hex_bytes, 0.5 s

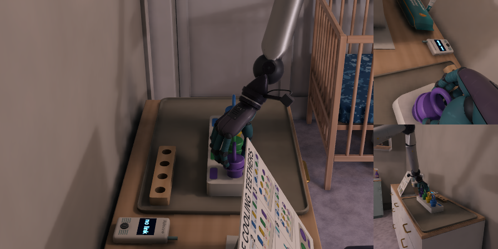R 94 747 1168, -1 100 -2, -83 -2 -56, 42, tips 15 19 124, 21 77 125, 4 76 125, -12 70 122, -28 72 110. Base. Camera 839, -2 48 87, 100 4 0

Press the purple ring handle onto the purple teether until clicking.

7FC7F3845800800800B937F580A7F380D81780A7F580D807800800800800800800800800800
